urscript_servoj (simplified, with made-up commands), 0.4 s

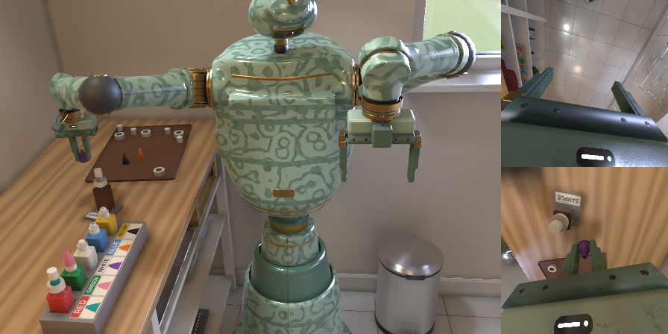R joints 115 24 89 121 -74 -90 54, 111 -583 1045, 0 0 -100, 15 -99 0, 20. L joints 131 29 -108 71 162 -124 83, 534 207 1240, 0 0 -100, 0 100 0, 110. Torso joints 352. Base. Camera 1401 110 1746, -86 -14 -49, -12 99 -6
right: servoj([2.0000, 0.4106, 1.5527, 2.1200, -1.2963, -1.5789, 0.9458])
right: rq_move(208)
left: servoj([2.2808, 0.5009, -1.8834, 1.2342, 2.8218, -2.1668, 1.4496])
left: rq_move(0)
set_torso([0.352])
set_base([0.000, 0.000, 0.0000])

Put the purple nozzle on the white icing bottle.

right: servoj([2.0139, 0.1480, 1.6390, 2.0872, -1.3387, -1.5678, 1.2249])
right: rq_move(217)
set_base([0.000, 0.000, -0.0003])
